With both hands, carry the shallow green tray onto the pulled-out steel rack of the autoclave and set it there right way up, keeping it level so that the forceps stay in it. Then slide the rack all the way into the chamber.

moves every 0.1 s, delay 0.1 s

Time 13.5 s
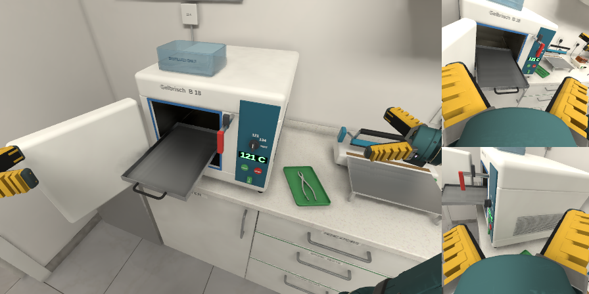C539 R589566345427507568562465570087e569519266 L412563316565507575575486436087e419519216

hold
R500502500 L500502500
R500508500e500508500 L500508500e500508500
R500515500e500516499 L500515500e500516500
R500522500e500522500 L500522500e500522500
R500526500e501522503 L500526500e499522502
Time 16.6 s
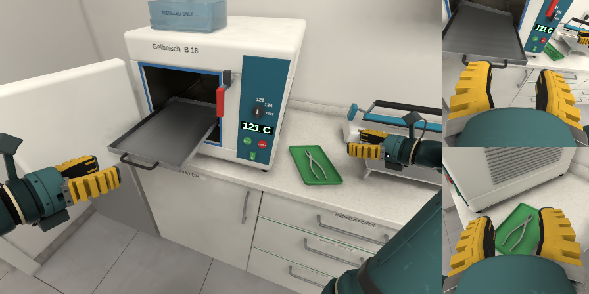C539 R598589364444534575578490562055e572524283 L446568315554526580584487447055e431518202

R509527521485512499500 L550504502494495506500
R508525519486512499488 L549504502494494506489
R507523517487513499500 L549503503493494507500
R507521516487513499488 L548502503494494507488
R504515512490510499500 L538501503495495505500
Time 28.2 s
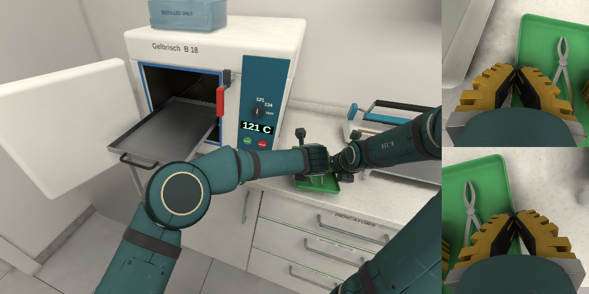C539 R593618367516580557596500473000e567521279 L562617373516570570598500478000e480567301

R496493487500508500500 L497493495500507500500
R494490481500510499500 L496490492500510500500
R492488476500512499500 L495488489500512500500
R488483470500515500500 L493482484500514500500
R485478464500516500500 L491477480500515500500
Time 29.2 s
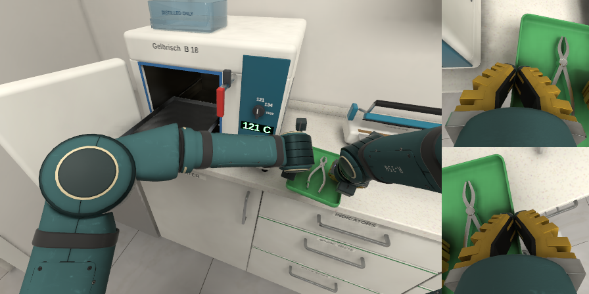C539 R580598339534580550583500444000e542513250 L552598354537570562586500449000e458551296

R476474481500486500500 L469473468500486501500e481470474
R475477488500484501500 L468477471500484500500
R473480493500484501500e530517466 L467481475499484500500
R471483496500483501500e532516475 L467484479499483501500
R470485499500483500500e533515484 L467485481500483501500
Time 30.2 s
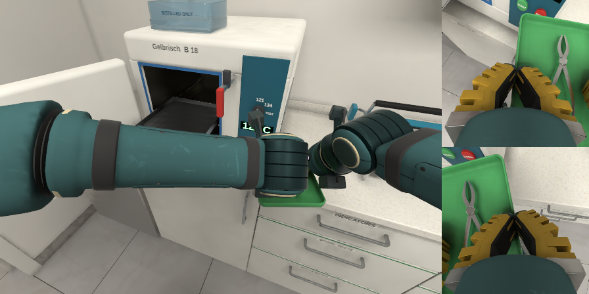C539 R545579332502580560600499498000e566526223 L514579330498570572600500504000e438525266

R449491509500486501500 L451492493500486500500
R448493509499488501500 L450493496500488500500
R446493510500490501500 L448493499499490500500
R447494511500492500500 L448494502499492501500
R447494512500494500500 L448494504500494501500
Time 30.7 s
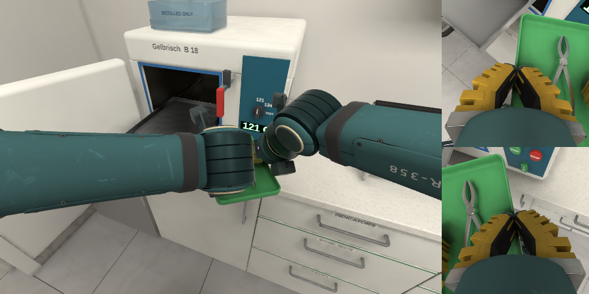C539 R521575336490580559599500517000e568522234 L490575328484570569597499522000e429521252

R448495513500496500500 L449494508500496501500
R449495513 L449495511500497500500
R450496515 L449495515500500500500
R450496517500502501500 L449495518500502500500
R452496519500505501500 L451495523500505500500
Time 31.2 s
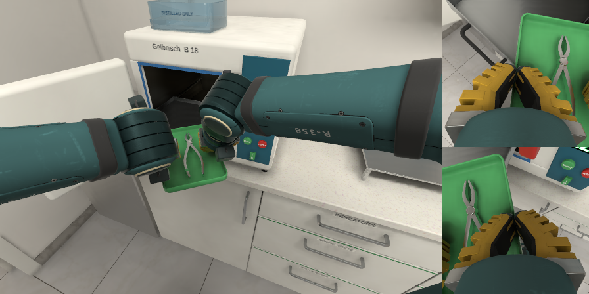C539 R494573343488580559598499521000e562517256 L463573334481570569596500527000e423519237

R456496521500507500500 L454496528500507500500
R462497524500510500500 L459497534500510500500e481510510
R467499525500512500500 L464498539500513500500
R475502526500514500500 L473501542501514500500
R485503525501515500500 L483502542501515500500
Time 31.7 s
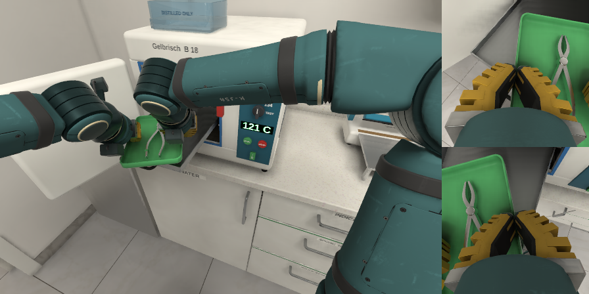C539 R473571355498580559600500504000e552519289 L442571351493571570599500510000e415523238

R493504524501516500500 L493504542501517500500
R498506523500516500500 L499506541501517500500
R503508521500516500500 L505507539501516500500
R506508519500514500500 L509507535500514500500
R507508516500512500500 L510507530500513500500
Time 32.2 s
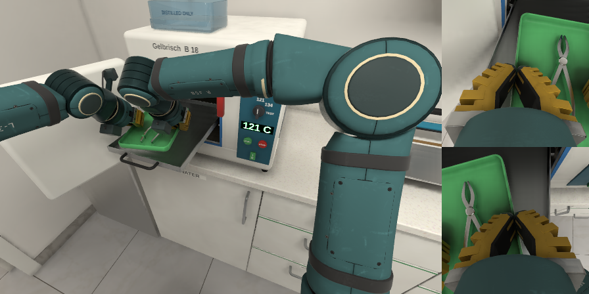C539 R471574367515580558597500475000e542525305 L439574372513570570598500482000e403536257

R507507513500510500500 L510507525501511500500
R506506509500509500500 L509506519501509500500
R506505507500507500500 L508504515501507500500
R504503505500504500500 L506503510500505500500
R502501503500502500500 L504502506
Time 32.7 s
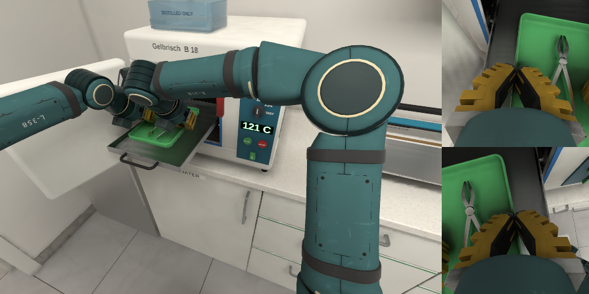C539 R474578373524580555592500460000e538528310 L444578383525570567594500465000e401548272

R501500501
hold
L500500500
L500500500500501499500
hold
hold
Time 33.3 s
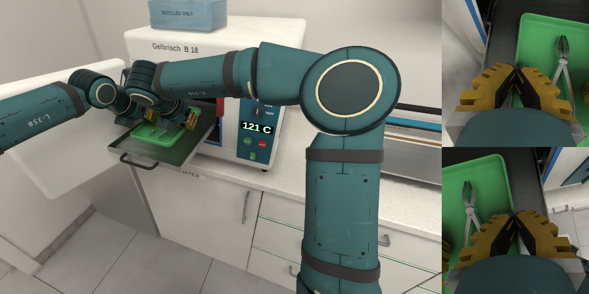C539 R475578374524580554591500459000e538529310 L444578384525570566593500464000e401549273

R500502500500501500500 L501502500
R500505500 L501505500
R500509500500500500500 L500509499
R500511499 L500511499
R500512499e501504505 L500511499
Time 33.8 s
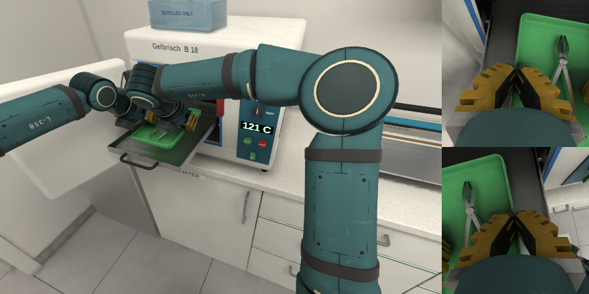C539 R475580374525580554591500459000e538529311 L444580384526570566593500464000e400550273

R500511500 L500510500
R500509500 L500509500
R500506500 L500507500
R500504499 L500504499
R500502500500500500511 L500503500500499500511
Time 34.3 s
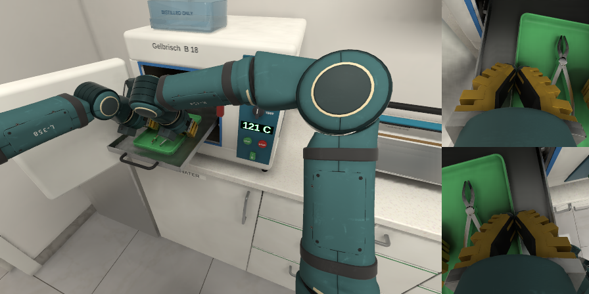C539 R475585373525580554591500459000e538530312 L444585384526570566593500464000e399551273

hold
R500502500 L500502500500500500500
R500501500
hold
hold
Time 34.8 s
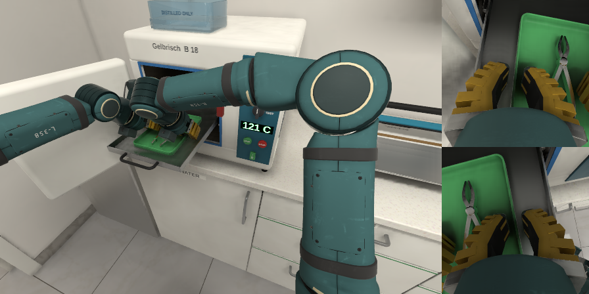C539 R475586373524580555591500459019e538530313 L444586384526570567593500464019e399551273

R499495498 L500494498
R498487494 L499487494500500500497
R496476485 L497478484
R495471475 L496475474501500500500
R495475464 L496480464502500500500
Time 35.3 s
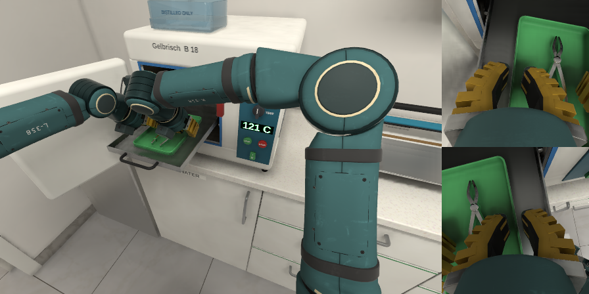C539 R473579369524580554591500459019e538527308 L444579379526570567594500465019e398546267

R498483457500499500504 L497489458502500499500
R510489457501497499500 L497495454502500499500
R523493462502496499511 L497497454502500499490
R534496470503494499500 L498498454502501499500
R540498476503493499511 L498499455503501499500
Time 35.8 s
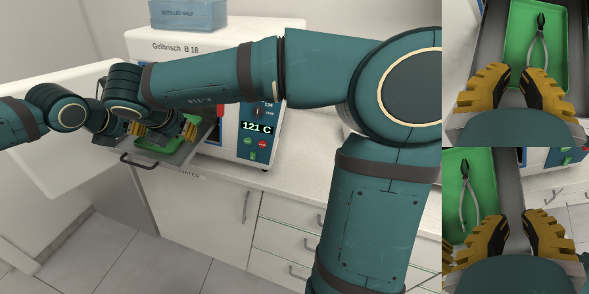C539 R477572350523579557593500462026e545521296 L442575359526567570594500465008e396537247

R541500482502493499500 L498499458502500499500
R539500486502493499500 L498499461502500499500
R539500488503493499505 L499506465502500499493
R541500487503493499500 L500517469502500499500
R540500487502493499503 L502525479501501499500
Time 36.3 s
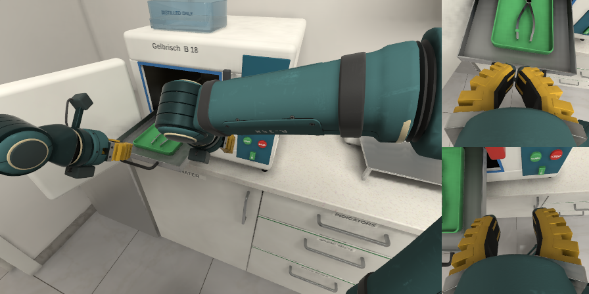C539 R500572340515575565597500476045e562517259 L441576336527562573594501465000e400529221

R534500490502494499500 L503526493
R524500494502495500500 L502523503
R516500496501497500500 L501516505
R509500496 L501508503
L501503504
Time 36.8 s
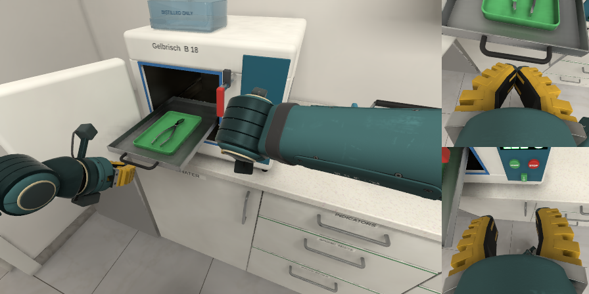C539 R514571336510572568599500485050e567520243 L442587333528562573593500464000e402528223

L502501507
L504500510
L505500513
L506500517
L508499521
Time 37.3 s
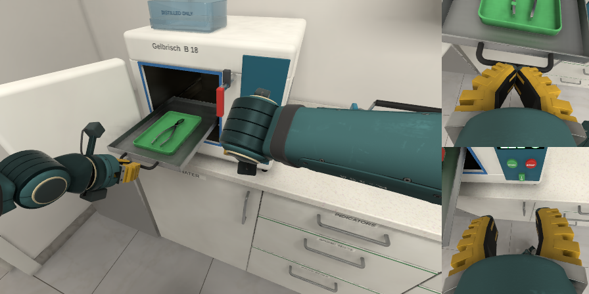C539 R514572335510573568599500485050e567520243 L444587338528562573593500464000e403528227

L510499526
R500500501500499500500 L511500530
L512500534
R500500500500500500500 L513500535
R500500500 L514500537
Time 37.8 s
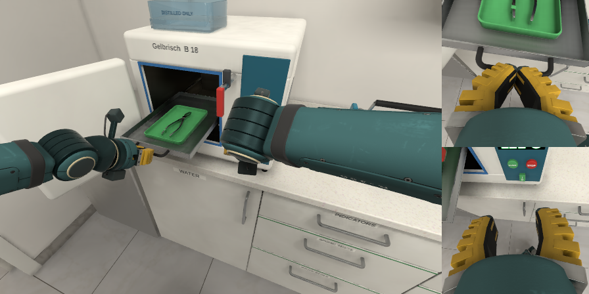C539 R514571335510572568599500486050e567520243 L450587354528562573593500464000e403531247

L514500536
L514500537
L514500537
L514500538
L514500538
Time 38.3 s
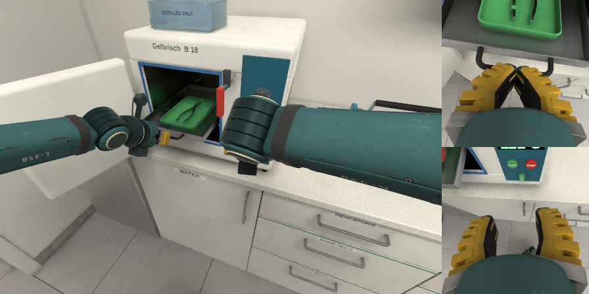C539 R514571335510572568599500485050e567520243 L457587371528562573593500464000e405537262

L514500537
L512500533
L511500530
L509500525
L508500520
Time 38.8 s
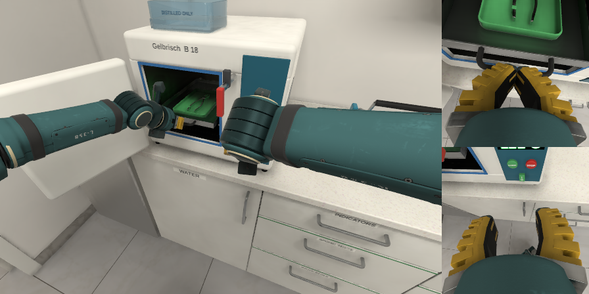C539 R514571335510572568599500485050e567520243 L464587391528562573593500464000e412548282

L506500514
L504500509
L502500505
hold
hold
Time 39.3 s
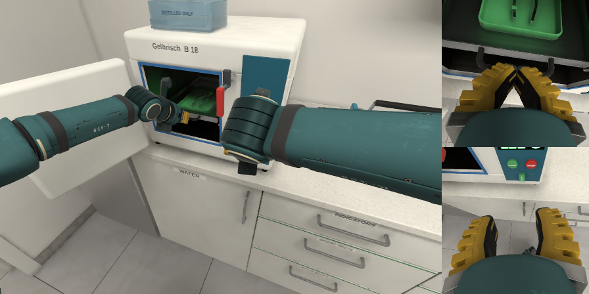C539 R514571335510572568599500485050e567520243 L466587396528562573593500464000e414551286

hold
L501500501
L502500504
L502500506
L502500506
L502501506
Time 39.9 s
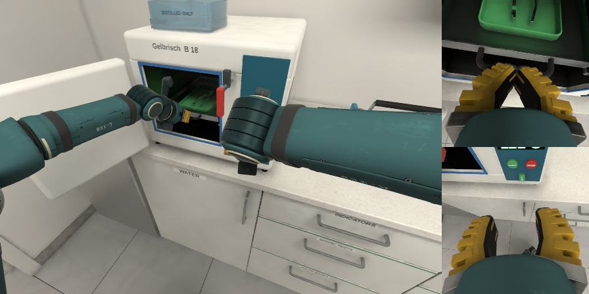C539 R514571335510573568599500485050e567520243 L467587398528562573593500464000e415552287

L502501506
L502501506
L500500500
hold
L500501500
